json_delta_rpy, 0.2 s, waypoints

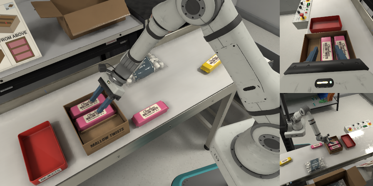R 534 -358 128, 76 22 -62, 27 -96 0, 58. Base. Camera 485 198 784, -15 -64 -75, -96 28 -5

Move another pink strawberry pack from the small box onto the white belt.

{"arm": {"position": {"x": 12.6, "y": 3.8, "z": -15.2}}}
